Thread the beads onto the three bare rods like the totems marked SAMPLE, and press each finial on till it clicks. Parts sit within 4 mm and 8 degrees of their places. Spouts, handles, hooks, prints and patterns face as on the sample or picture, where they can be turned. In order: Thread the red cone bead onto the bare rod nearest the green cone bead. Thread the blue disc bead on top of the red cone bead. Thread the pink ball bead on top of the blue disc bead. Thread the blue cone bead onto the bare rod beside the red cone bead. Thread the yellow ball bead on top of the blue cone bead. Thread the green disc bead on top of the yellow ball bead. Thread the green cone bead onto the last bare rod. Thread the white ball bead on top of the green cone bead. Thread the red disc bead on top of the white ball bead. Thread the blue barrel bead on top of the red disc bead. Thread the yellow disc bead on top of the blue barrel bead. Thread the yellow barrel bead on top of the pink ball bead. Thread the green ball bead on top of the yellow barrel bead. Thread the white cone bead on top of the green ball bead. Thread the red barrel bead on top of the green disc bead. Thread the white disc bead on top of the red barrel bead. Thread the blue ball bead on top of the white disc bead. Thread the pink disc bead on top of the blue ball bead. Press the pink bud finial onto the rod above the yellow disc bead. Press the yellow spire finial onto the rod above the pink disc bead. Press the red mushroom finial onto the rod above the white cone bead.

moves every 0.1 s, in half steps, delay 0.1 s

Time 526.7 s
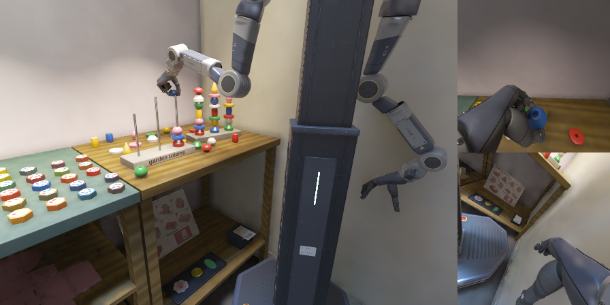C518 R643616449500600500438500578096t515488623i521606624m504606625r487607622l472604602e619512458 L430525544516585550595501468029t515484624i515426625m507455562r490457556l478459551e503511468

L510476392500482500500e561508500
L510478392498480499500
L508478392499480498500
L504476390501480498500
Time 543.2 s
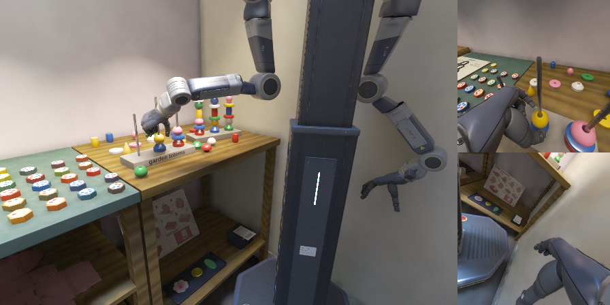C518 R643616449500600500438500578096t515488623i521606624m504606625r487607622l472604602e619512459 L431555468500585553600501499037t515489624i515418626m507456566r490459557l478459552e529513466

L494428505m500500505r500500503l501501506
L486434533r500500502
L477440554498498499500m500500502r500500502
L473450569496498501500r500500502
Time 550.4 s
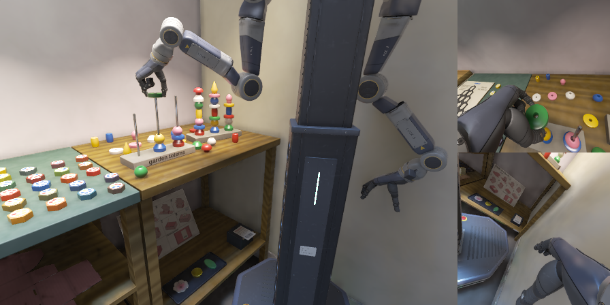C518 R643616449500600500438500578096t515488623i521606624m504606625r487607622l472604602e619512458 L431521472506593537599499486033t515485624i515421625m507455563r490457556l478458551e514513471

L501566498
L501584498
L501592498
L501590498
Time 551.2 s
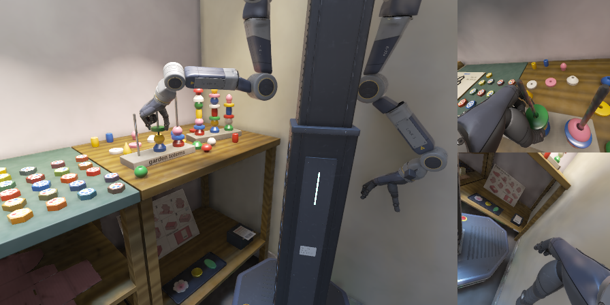C518 R643616449500600500438500578096t515488623i521606624m504606625r487607622l472604602e619512458 L430553472506593537599499486033t515485624i515421625m507455563r490457556l478458551e527513467

hold
hold
hold
L500500500t500486498i502513498
L500502500t500495500i501505500
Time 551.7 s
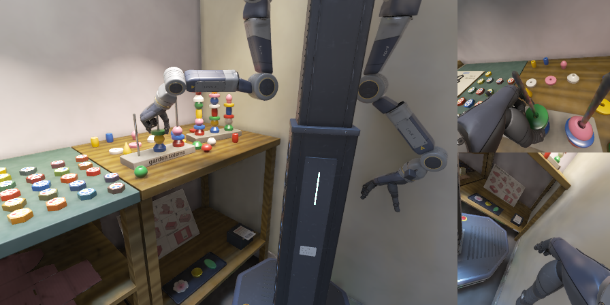C518 R643616449500600500438500578096t515488623i521606624m504606625r487607622l472604602e619512458 L430555472506593537599499486033t515485624i515421625m507455563r490457556l478458551e527513467

Lt500501500i500499500
L501498498t500502500i499498500
L504482495t500503500i499497500
L507462492t500504500i500496500
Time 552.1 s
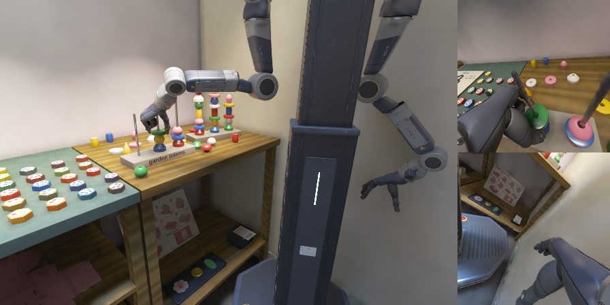C518 R643616449500600500438500578096t515488623i521606624m504606625r487607622l472604602e619512458 L431555472506593537599499486036t515487624i514418625m507455563r490457556l478458551e527513467

L507448490500510500500t500512500i500489500m500501505r500502504l500502504
L505444491499520502500t500514500i500487500m500502507r500501504l500501503
L500450494499530502500i500490500m500502508r500502507l501502506
L497460497498536499500i501496500m500500506l501500503
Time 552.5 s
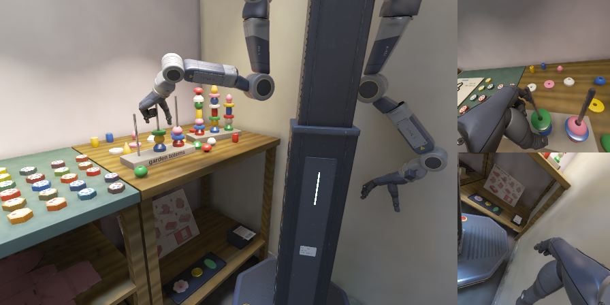C518 R643616449500600500438500578096t515488623i521606624m504606625r487607622l472604602e619512458 L432544470508593536597500476053t514500625i514406626m507457568r490459559l478460554e524513468

L492466500498538499500m500499504r500500504l500500503
L486472504500538500500r500500502l500500502
L481480509500538500500r500500502
L476488511500538500500m500500501
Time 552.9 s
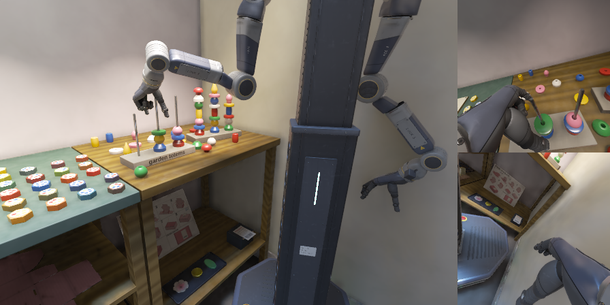C518 R643616449500600500438500578096t515488623i521606624m504606625r487607622l472604602e619512458 L430537470518593531587500450058t514503624i515404626m507456573r490459564l478460558e508512472

L475496513500536500500r500500502l501500501
L476500516500536500500
L478502516500538500500
L480506517499538502500l500501501
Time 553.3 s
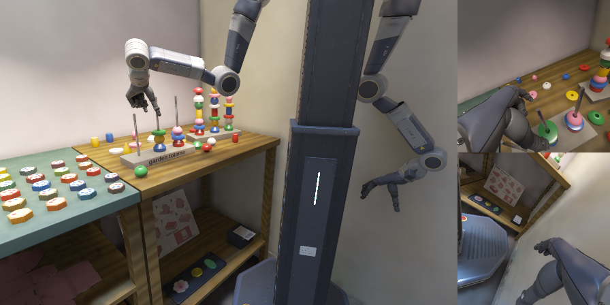C518 R643616449500600500438500578096t515488623i521606624m504606625r487607622l472604602e619512458 L425536474526593525569500427058t514503624i515404626m507457574r490459566l479460559e494509473

L482508518499536502500
L486508519499536502500
L488510519499538502500
L490512518500538500500
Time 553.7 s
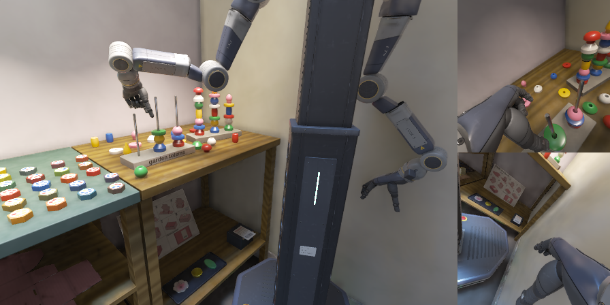C518 R643616449500600500438500578096t515488623i521606624m504606625r487607622l472604602e619512458 L421538477531594516545501411058t514503624i515404626m507457574r490459566l478461560e484504472

L492512519500536500500
L496512520499536502500
L500514519499538502500
L502514520502538501500
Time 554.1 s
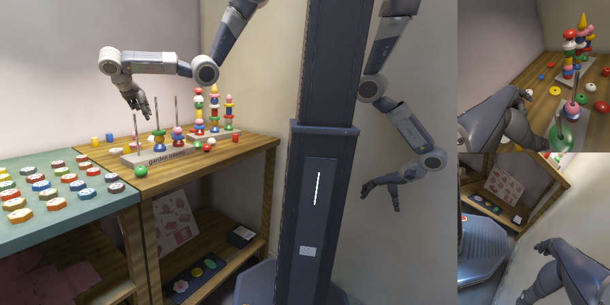C518 R643616449500600500438500578096t515488623i521606624m504606625r487607622l472604602e619512458 L420542481534594507518500402058t514503624i515404626m507457574r490459566l478461560e477500471

L505512518502536501500
L507512517499536502500
L511514518499538502500
L513512519502538501500
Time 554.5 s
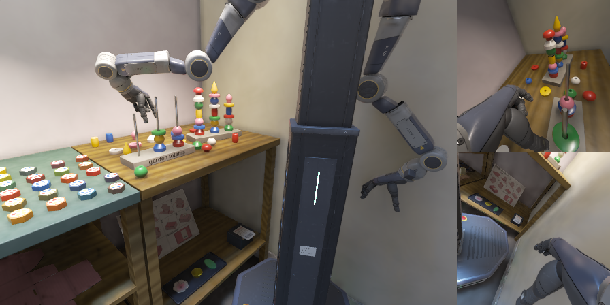C518 R643616449500600500438500578096t515488623i521606624m504606625r487607622l472604602e619512458 L420545485534594497490501401058t514503624i515404626m507457574r490459566l478461560e471496471

L514512517502536501500
L515512513500536500500
L517512513500538500500
L519510514502538501500
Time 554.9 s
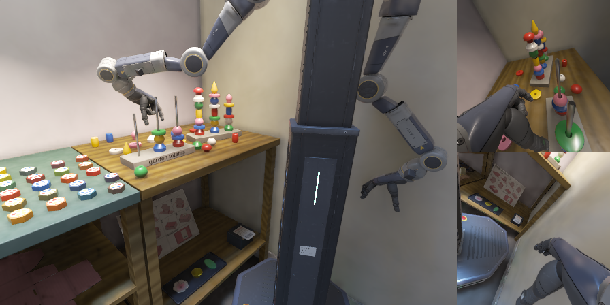C518 R643616449500600500438500578096t515488623i521606624m504606625r487607622l472604602e619512458 L423548489532594488462501408058t514503624i515404626m507457574r490459566l478461560e468493472

L519510514502538501500
L519512514502538501500
L521512513502536501500
L521512513500536500500
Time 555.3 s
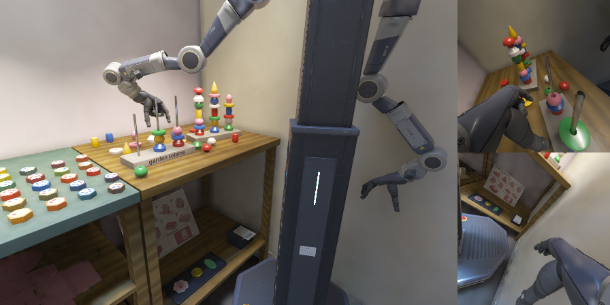C518 R643616449500600500438500578096t515488623i521606624m504606625r487607622l472604602e619512458 L427551492527594480437502423058t514503624i515404626m507457574r490459566l478461560e466491475

L521512513500538500500
L523510513502538501500
L524510511502536501500
L526512512500536500500
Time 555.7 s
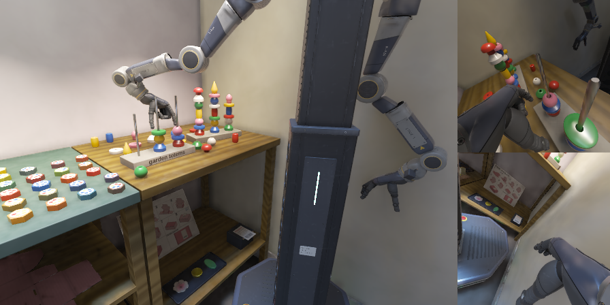C518 R643616449500600500438500578096t515488623i521606624m504606625r487607622l472604602e619512458 L431554495520594474417502444058t514503624i515404626m507457574r490459566l478461560e467491478

L526512512500538500500
L526512512502538501500
L528512513502536501500
L530512511500536500500e512514493
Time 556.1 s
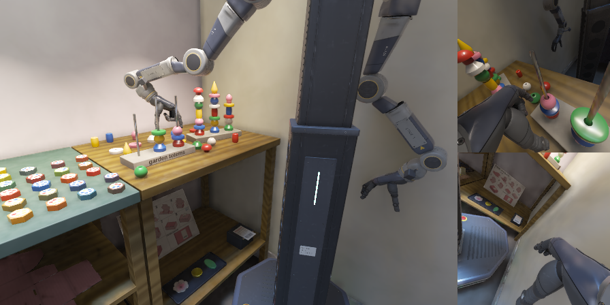C518 R643616449500600500438500578096t515488623i521606624m504606625r487607622l472604602e619512458 L436557497512595470405502469058t514503624i515404626m507457574r490459566l478461560e470493482

L530512511501538498500e506510481
L536516513501536498500e510512482
L550524520500526500500e526524491
L567534527500516500500
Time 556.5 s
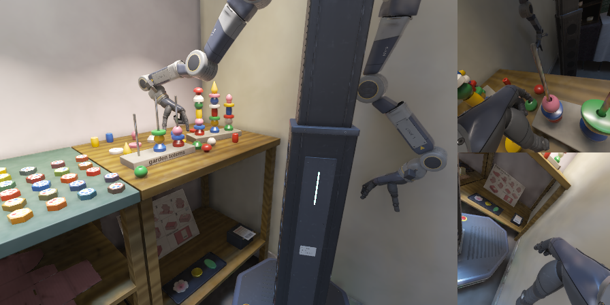C518 R643616449500600500438500578096t515488623i521606624m504606625r487607622l472604602e619512459 L443560501504594467400503496058t515503624i515404626m507457574r490459566l478461560e473496479

L579538528
L583538523
L567528508
L545516495
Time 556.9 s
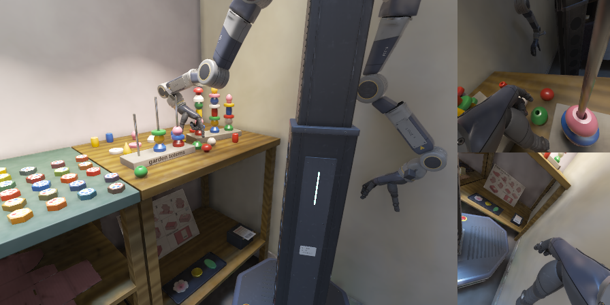C518 R643616449500600500438500578096t515488623i521606624m504606625r487607622l472604602e619512459 L460569506502594467400503501058t514503624i515404626m507457574r490459566l478461560e484503479

L521506492
hold
L501500498
L501500498
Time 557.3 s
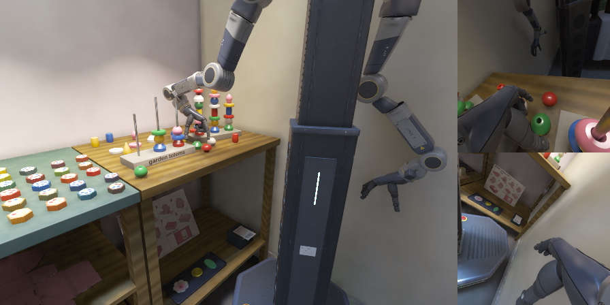C518 R643616449500600500438500578096t515488623i521606624m504606625r487607622l472604602e619512459 L464570505502594467400503501058t515503624i515404626m507457574r490459566l478461560e489506476

L501502498t501496500i500503500
L499520498502500499500t501488500i500511500
L497536497i500511500
L497536495t500489500i500511500
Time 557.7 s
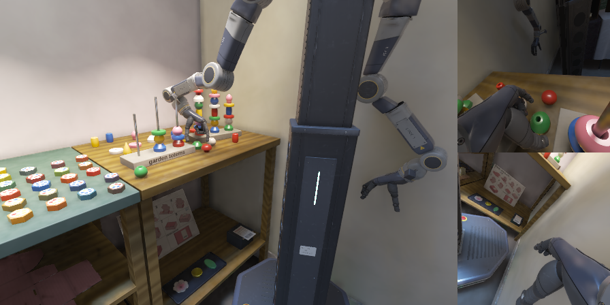C518 R643616449500600500438500578096t515488623i521606624m504606625r487607622l472604602e619512459 L464573505503595468400504501047t515496625i515411626m507457574r490459566l478461560e488506477

L499528498t500489500i500511500
L501518498t500489500i500511500
L501510498t500491500i500505500
Lt500502500
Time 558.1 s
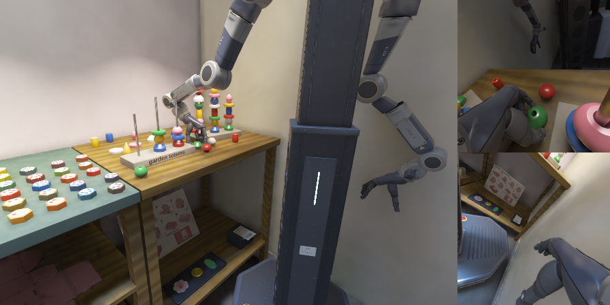C518 R643616449500600500438500578096t515488623i521606624m504606625r487607622l472604602e619512459 L463579505503595468400504501030t516484625i515423626m507457574r490459566l478461560e486505479

Lt499497500i500508499m500500499r500500499l501500499
Lt499490498i501515497m500500497r500500497l501500497
Lt500484497i502518496
L501502498m500500497r500500497
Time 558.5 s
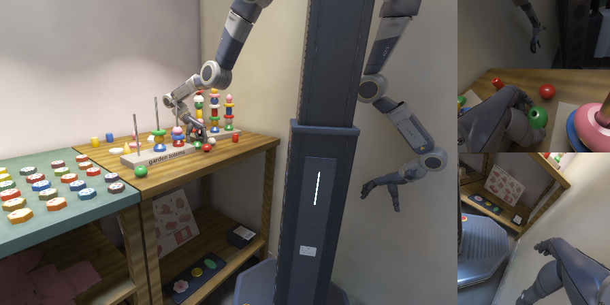C518 R643616449500600500438500578096t515488623i521606624m504606625r487607622l472604602e619512459 L463579505503595468400503501029t516485624i515426625m507456572r490460565l479461558e486504479

L501502498501502498500t499482497i502518496m500500497r500500497l501499497
Lm500500497
Lm500500497r500500497
L502498499m500500497r500500497l500500498
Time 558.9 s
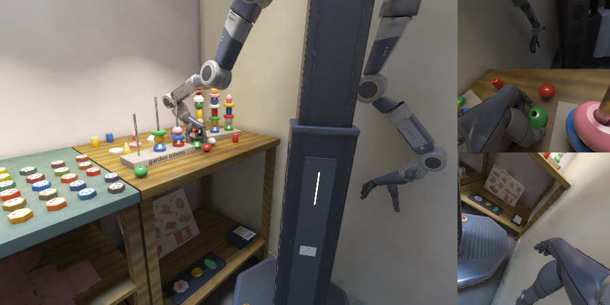C518 R643616449500600500438500578096t515488623i521606624m504606625r487607622l472604602e619512459 L463579505503595468400503502028t516484624i515426625m507456569r490460561l479460555e486504479

L500484500500500500500
L493468502500498500500m500500497r500499497l500500498
L479456508500490500500
L463454512500480500500
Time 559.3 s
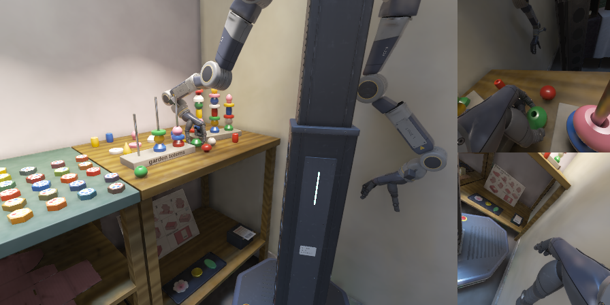C518 R643616449500600500438500578096t515488623i521606624m504606625r487607622l472604602e619512459 L462575506503595469400503500028t514484624i515426625m507456565r490459558l479460553e486505478

L455458509500470500500m500499498r500499498l500499499
L456466506500464500500
L458472500500464500500
L459474496500464500500t502482497r499499499l500499499
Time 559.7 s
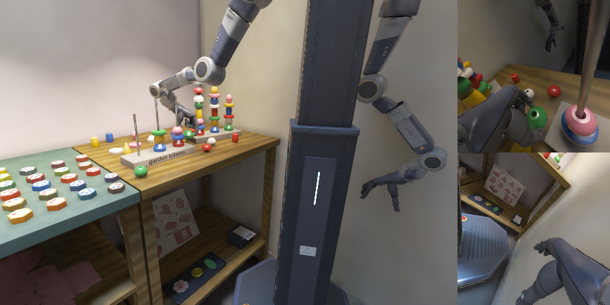C518 R643616449500600500438500578096t515488623i521606624m504606625r487607622l472604602e619512459 L453566508510595470403503477029t514484624i515426625m507455563r490458556l478459552e480501480

L462476495500462500500
L462478493499462502500
L464480493499464502500
L464482493502464501500
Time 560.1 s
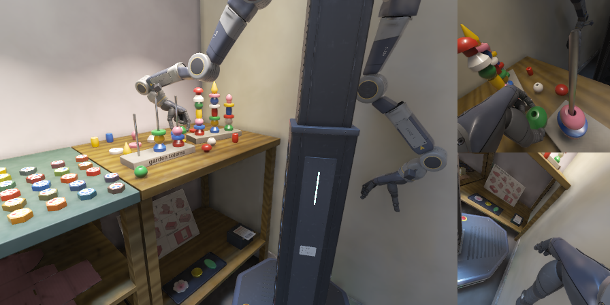C518 R643616449500600500438500578096t515488623i521606624m504606625r487607622l472604602e619512459 L444562508518595474413503451029t515484624i515426625m507455563r489458556l478459551e475498479

L465482491502462501500
L466482489499462502500
L467482490499464502500
L469484491500464500500
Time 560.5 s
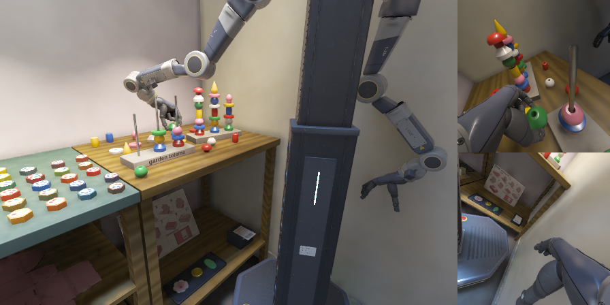C518 R643616449500600500438500578096t515488623i521606624m504606625r487607622l472604602e619512459 L436558507524595480431503428029t515484624i515426625m507455563r489458556l478458551e472496477

L470484489500462500500
L470482489502462501500
L472482489502464501500
L472484489499464502500
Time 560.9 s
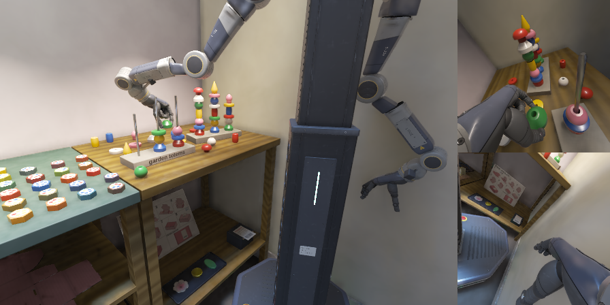C518 R643616449500600500438500578096t515488623i521606624m504606625r487607622l472604602e619512459 L429555505529595488454503411029t515484624i515426625m507455563r489458556l478458551e471496474

L472484487500462500500
L472482487500462500500
L472482487500462500500
L474482488500464500500
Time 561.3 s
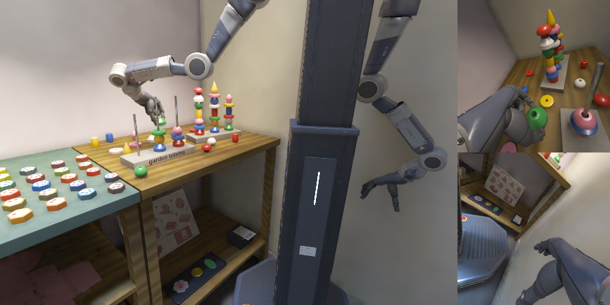C518 R643616449500600500438500578096t515488623i521606624m504606625r487607622l472604602e619512459 L423552503531595497481503402029t515484624i515426625m507455563r489458556l478458551e472497471

L475482486499464502500
L475482486499462502500
L475482486502462501500
L477480485502464501500
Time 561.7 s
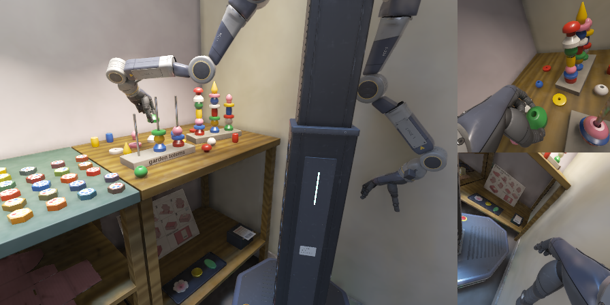C518 R643616449500600500438500578096t515488623i521606624m504606625r487607622l472604602e619512459 L417548501531595506510503400029t515484624i515426625m507455563r489458556l478458551e475499470

L478480483500464500500
L478480483500462500500e517510507
L479480481500462500500e516508517
L481478482499464502500e516508517
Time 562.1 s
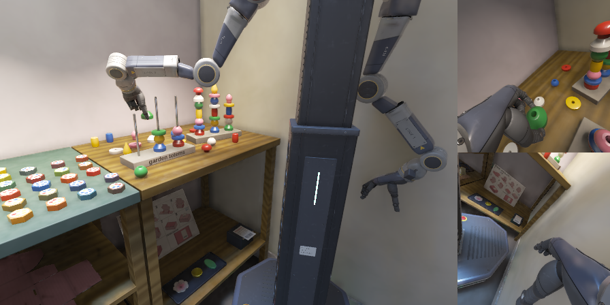C518 R643616449500600500438500578096t515488623i521606624m504606625r487607622l472604602e619512459 L411544498528595515537504407029t515484624i515426625m507455563r489458556l478458551e478501470

L483476480499464502500
L486476479500462500500
L489476476500462500500
L489474474500464500500
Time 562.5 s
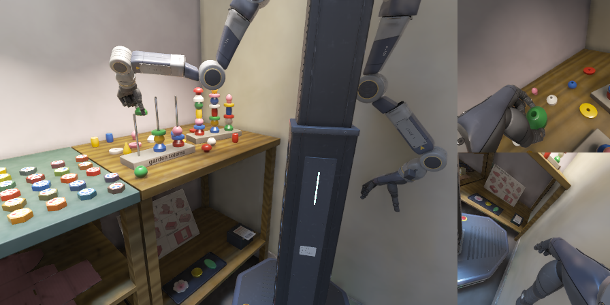C518 R643616449500600500438500578096t515488623i521606624m504606625r487607622l472604602e619512458 L407539494522595522562503422029t515484624i515426625m507455563r489458556l478458551e483503473

L494472473500464500500
L496472472500462500500
L501472471500462500500
L505470470500464500500
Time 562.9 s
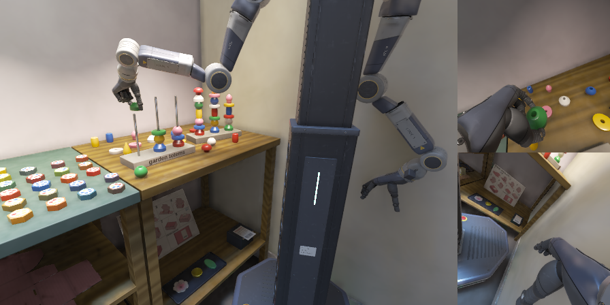C518 R643616449500600500438500578096t515488623i521606624m504606625r487607622l472604602e619512458 L405534488515595527582503443029t515484624i515426625m507455563r489458556l478458551e488506473

L507470469500464500500
L511472466500462500500
L515472465500464500500
L517472465502464501500
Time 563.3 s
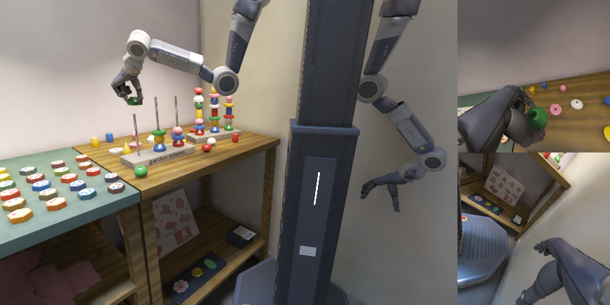C518 R643616449500600500438500578096t515488623i521606624m504606625r487607622l472604602e619512459 L406527481507595530595503468029t515484624i515426625m507455563r489458556l478458551e494509473

L520472462499462502500
L525470460500464500500
L533468447500474500500
L538468436500484500500
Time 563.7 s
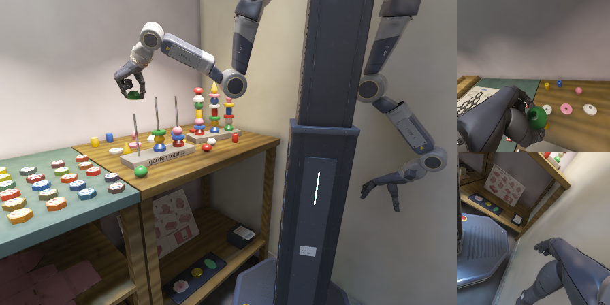C518 R643616449500600500438500578096t515488623i521606624m504606625r487607622l472604602e619512459 L410521473498595532600504494029t515484624i515426625m507455563r489458556l478458551e501511473

L536480436
L528498444e496500501
L512524454
L500544465
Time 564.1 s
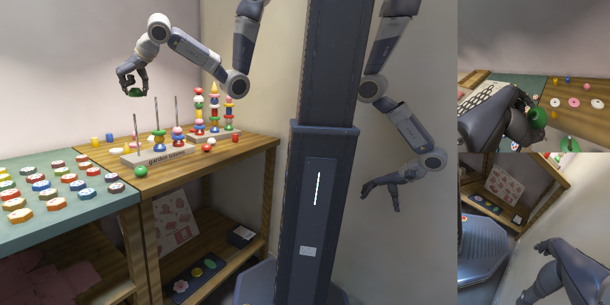C518 R643616449500600500438500578096t515488623i521606624m504606625r487607622l472604602e619512459 L417519460496595531600504499029t515484624i515426625m507455563r489458556l478458551e503511472

L495548475
L492538485e500498508
L496520493e496498511
hold
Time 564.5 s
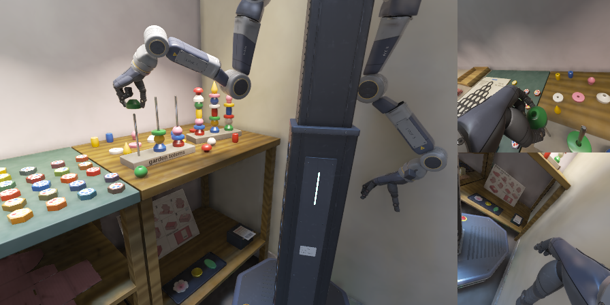C518 R643616449500600500438500578096t515488623i521606624m504606625r487607622l472604602e619512459 L416528455497595532600504499029t515484624i515426625m507455563r489458556l478458551e504511472

hold
hold
hold
L498510501501500498500
L496520501
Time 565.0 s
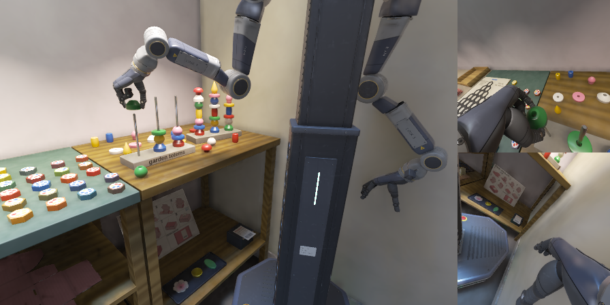C518 R643616449500600500438500578096t515488623i521606624m504606625r487607622l472604602e619512459 L416528455497595531600504499029t515484624i515426625m507455563r489458556l478458551e503511473

L498524501
L500526500
L501534498
L502546499
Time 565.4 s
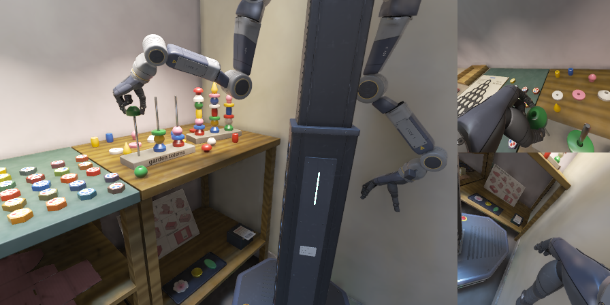C518 R643616449500600500438500578096t515488623i521606624m504606625r487607622l472604602e619512459 L415534455497595532600503499029t515484624i515426625m507455563r489458556l478458551e505512473

L502564499
L501580498
L501590498
L500590500
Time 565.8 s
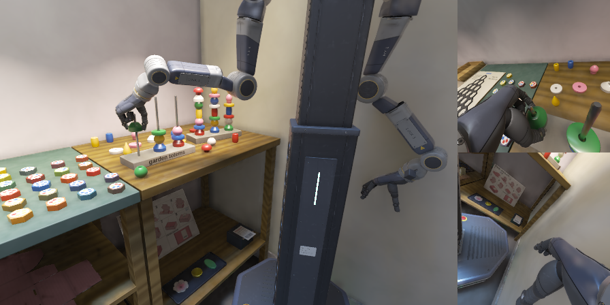C518 R643616449500600500438500578096t515488623i521606624m504606625r487607622l472604602e619512459 L415550455498595532600503499029t515484624i515426625m507455563r489458556l478458551e509512472

L500586500500498500500
L501576498
L501556498
L501536498
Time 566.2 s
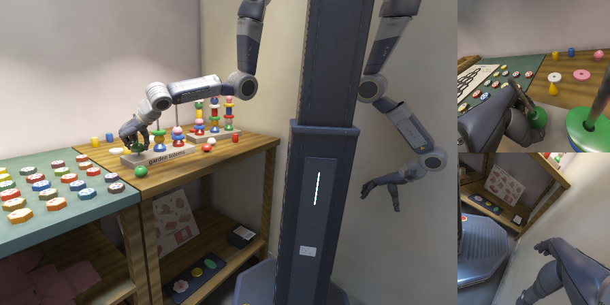C518 R643616449500600500438500578096t515488623i521606624m504606625r487607622l472604602e619512459 L415568455498595532600503499029t515484624i515426625m507455563r489458556l478458551e510512472

L501518498
hold
hold
hold
Lt500491499i501509499
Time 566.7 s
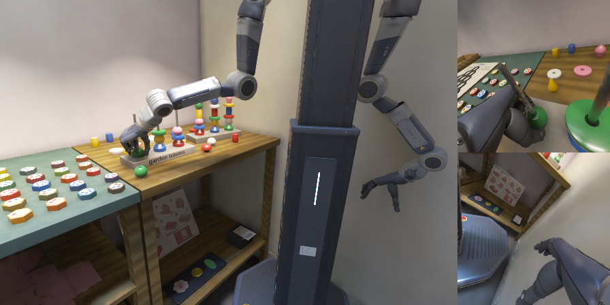C518 R643616449500600500438500578096t515488623i521606624m504606625r487607622l472604602e619512459 L415571455497595532600503500029t515484624i515426625m507455563r489458556l478458551e509512472

L500502500t500499500i500500501
Lt500502500i500498500
L503500497t500503500i500497500
L508488486500504500500t500504500i500497499
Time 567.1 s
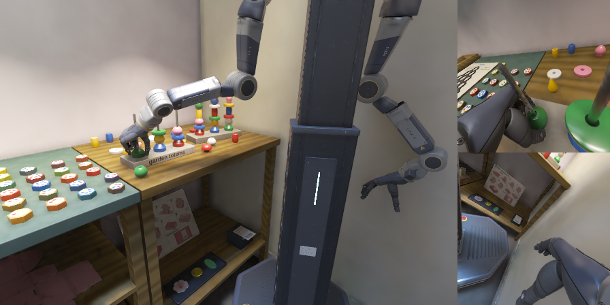C518 R643616449500600500438500578096t515488623i521606624m504606625r487607622l472604602e619512459 L415571455497595532600503499032t515486624i515424626m507455563r489458556l478458551e509512472

L516474474502506501500t500508500i500491500m500501503r500501502l500501501
L528462465502508501500t500511500i501484500m500501506r500502506l501502505
L541458462502514499500t500508500i501488500r500501505l500501504
L557462471504518499500m500500506r500501503l501502504e499500504
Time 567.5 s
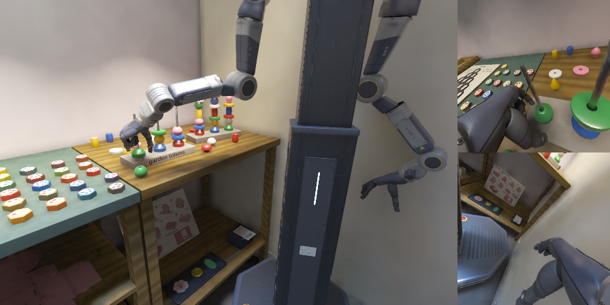C518 R643616449500600500438500578096t515488623i521606624m504606625r487607622l472604602e619512459 L419565449499595532600503494047t515495624i515411626m507456567r490459559l478460554e509512472

L569472486506518500500m500500506r500500502l501501504e515502507
L584484507507522498500l501501504
L596492521507526496500r500500502l500499503
L601498533507530496500r500500502l500500502
